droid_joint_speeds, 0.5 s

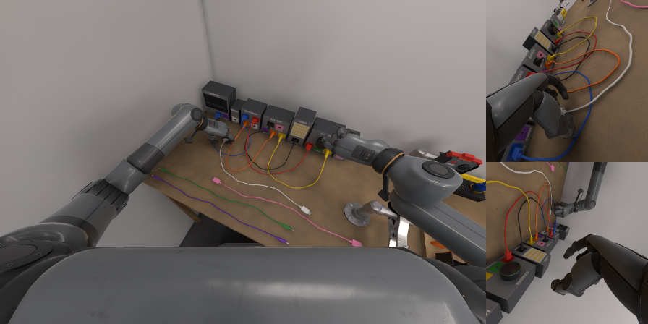R joints -53 70 16 137 -28 2 12, 447 -298 1046, 91 -19 -38, 22 98 2, 29, tips 25 14 124, 27 85 125, 6 35 77, -12 33 68. L joints 31 33 -33 89 73 -65 -55, 592 94 840, 14 -6 -99, -10 99 -7, 18, tips 17 -23 108, 26 -69 109, 6 -44 75, -13 -41 67. Torso joints 687. Base. Head 0 58. Camera 118 0 1427, 53 0 -85, 0 -100 0

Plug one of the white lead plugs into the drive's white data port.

[-0.02, 0.00, 0.01, 0.02, -0.01, -0.01, 0.00, 0.70, 0.000, 0.000, 0.000, 0.000, 0.000, 0.000, 0.000, 0.000, 0.000, 0.000, 0.000, 0.000, 0.78, -0.42, -0.10, -1.32, 0.43, -0.52, -0.78, 0.82, 0.000, 0.000, 0.000, 0.000, 0.000, 0.000, 0.000, 0.000, 0.000, 0.000, 0.000, 0.000, 0.000, 0.000, 0.000, -0.002, 0.00, 0.00]
